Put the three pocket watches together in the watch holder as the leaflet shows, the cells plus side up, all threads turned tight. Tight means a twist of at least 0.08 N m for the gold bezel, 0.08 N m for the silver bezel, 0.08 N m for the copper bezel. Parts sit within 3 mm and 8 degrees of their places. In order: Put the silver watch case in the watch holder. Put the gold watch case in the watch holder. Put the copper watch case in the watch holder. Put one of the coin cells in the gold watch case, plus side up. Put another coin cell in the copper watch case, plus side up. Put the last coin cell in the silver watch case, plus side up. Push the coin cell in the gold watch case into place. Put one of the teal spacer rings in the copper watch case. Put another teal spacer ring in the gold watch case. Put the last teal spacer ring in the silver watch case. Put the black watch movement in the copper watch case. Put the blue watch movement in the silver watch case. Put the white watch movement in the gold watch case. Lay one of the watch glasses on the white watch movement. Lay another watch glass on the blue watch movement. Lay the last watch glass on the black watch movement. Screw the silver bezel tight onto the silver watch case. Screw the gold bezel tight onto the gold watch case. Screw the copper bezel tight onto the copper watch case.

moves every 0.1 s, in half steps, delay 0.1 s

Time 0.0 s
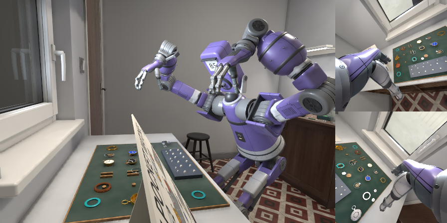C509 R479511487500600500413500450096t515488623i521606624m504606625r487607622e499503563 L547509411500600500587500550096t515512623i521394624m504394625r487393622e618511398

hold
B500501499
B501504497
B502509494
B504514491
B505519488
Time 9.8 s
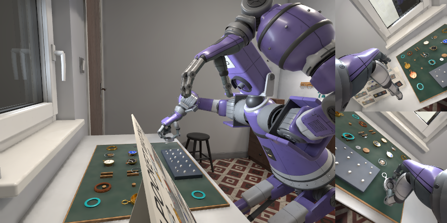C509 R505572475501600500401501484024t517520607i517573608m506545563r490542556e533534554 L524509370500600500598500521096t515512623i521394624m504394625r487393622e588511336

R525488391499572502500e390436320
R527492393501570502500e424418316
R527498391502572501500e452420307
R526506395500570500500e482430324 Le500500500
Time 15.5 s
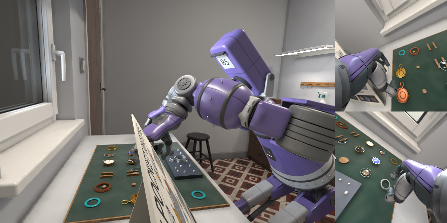C509 R485566484500600500403500478013t517526606i518566607m506544573r490540565e538523557 L489560375501600500582499557032t516486609i516421610m506456574r490460566e568526341

R477502535499474502500 L459578482499482502500e475526516
R489502516 L473562486499486502500e482520511
R499502504 L486538492499492502500
hold
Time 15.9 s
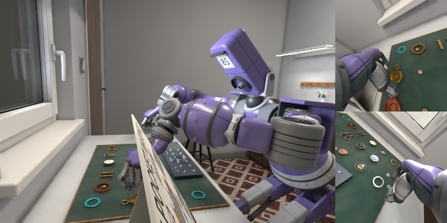C509 R481566490499600499407499463015t518526606i517568608m506544574r490540566e545526564 L482575372500600500575500566033t516486609i516421610m506457575r490460566e563532344

hold
L500498500500500500500
R500500500
L500500500
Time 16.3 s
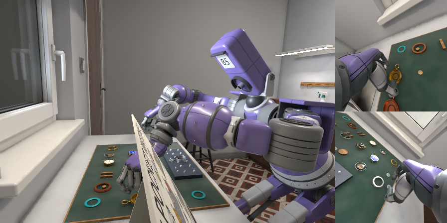C509 R481566490499600499407499463015t518526606i517568608m506544574r490540566e545526564 L481576371500600500574500567033t516486609i516421610m506457575r490460566e563532344

L501510498
L502528499
L502538499
L500532500
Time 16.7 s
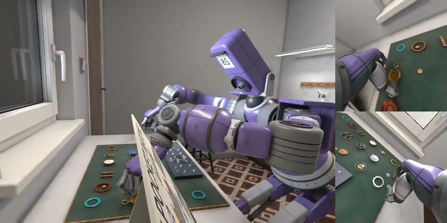C509 R481566490499600499407499463015t518526606i517568608m506544574r490540566e545526564 L482580371500600500575500567033t516486609i516421610m506457575r490460566e563534344

L500518500
hold
hold
L500500500t500497498i500502498
Lt501495498i501504498
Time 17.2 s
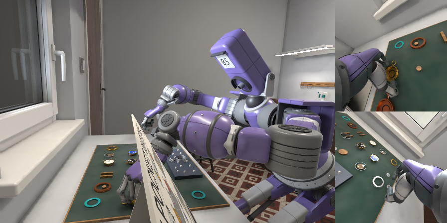C509 R481566490499600499407499463015t518526606i517568608m506544574r490540566e545526564 L482583371500600500574500567032t516486609i516421610m506457575r490460566e563536344

Lt501495498i501504498
Lt501496499i501503499
Lt500496500i500505500
Lt500496500i500505500
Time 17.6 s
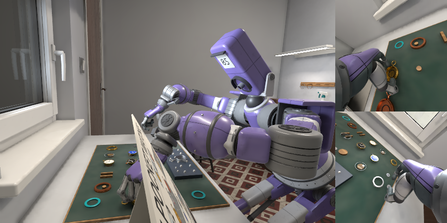C509 R481566490499600499407499463015t518526606i517568608m506544574r490540566e545526564 L482583371500600500574500567023t516480607i516426608m506457575r490460566e563536344

Lt499500500i500502500
L500502500t500498499i501503499m500500499r500500499
Lt500494498i501507497m500500497r500500497
Lt501491498i501509497
Lm500500497r500500497
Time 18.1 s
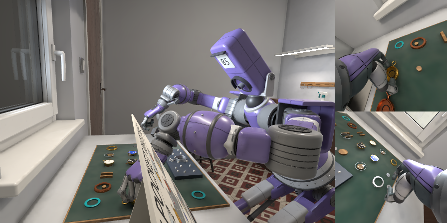C509 R481566490499600499407499463015t518526606i517568608m506544574r490540566e545526564 L482583371500600500574500567024t516480607i517427608m506457573r490460565e563536344

Lt501490498i502510497m500500497r500500497
Lt501490497m500500497
Lm500500497r500500497
hold
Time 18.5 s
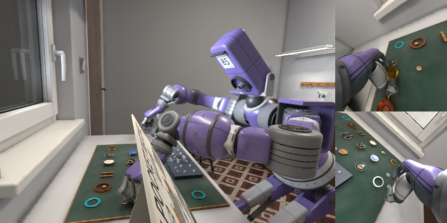C509 R481566490499600499407499463015t518526606i517568608m506544574r490540566e545526564 L482583371500600500574500567024t516480607i517427608m506457569r490460561e563536344

Lm500500497r500499497
hold
L500500500m500500497r500499498
L500492500
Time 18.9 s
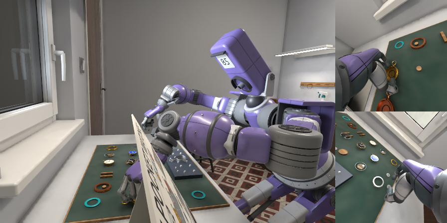C509 R481566490499600499407499463015t518526606i517568608m506544574r490540566e545526564 L482583371500600500574500567024t516480607i517427608m506456566r490459558e563536344

L503482503
L515466519m500499498r500499499
L531458536
L548458558e499474502
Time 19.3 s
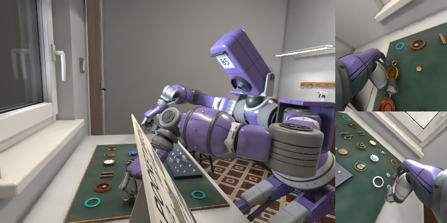C509 R481566490499600499407499463015t518526606i517568608m506544574r490540566e545526564 L484578374500600500575500567024t516480607i517427608m506456563r490458556e563534344

L559466569
L565476577
L565482577
L566488580e480476517
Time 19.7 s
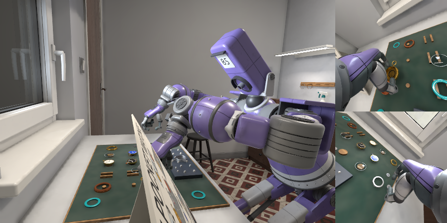C509 R481566490499600499407499463015t518526606i517568608m506544574r490540566e545526564 L496572388499600500575501567024t516480607i517427608m506455563r490458556e561530346

L566494580e478452525
L568500580e476436533
Re502498501 L566506580e471440542
L557516569e471454542
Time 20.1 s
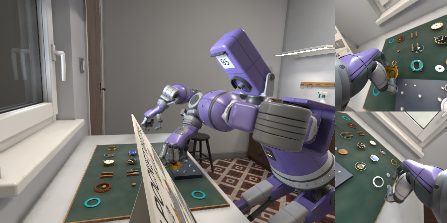C509 R481566490499600499407499463015t518526606i517568608m506544574r490540566e545526564 L508571402499600500575501567024t516480607i517427608m506455563r490458556e558522350

L548524556e471472542
L531526536e478492527
L517524520e485504516
L507516506
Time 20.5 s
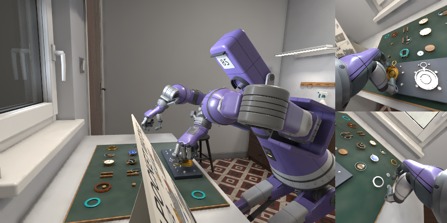C509 R481566490499600499407499463015t518526606i517568608m506544574r490540566e545526564 L518575414499600500574501567024t516480607i517427608m506455563r490458556e552516358

hold
L498500499
hold
Lt502490497i501510496r500499500
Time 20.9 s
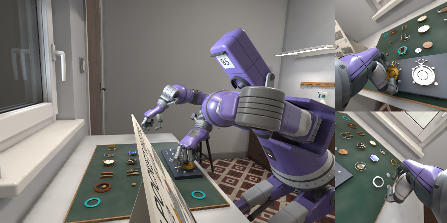C509 R481566490499600499407499463015t518526606i517568608m506544574r490540566e545526564 L519577414500600500574500567024t516480607i517427608m506455563r490458556e551517358

hold
L500500500
L499504502500496500500e498488506
L499506502500494500500e497484510
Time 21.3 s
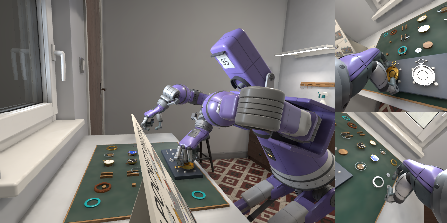C509 R481566490499600499407499463015t518526606i517568608m506544574r490540566e545526564 L519577414500600500574500567024t517480607i517427608m506455563r490457556e551517358

L499506502e498488508
L500506500500498500500e499494504
L500506500e499496504
L500506500t500495499i500505498e500496500
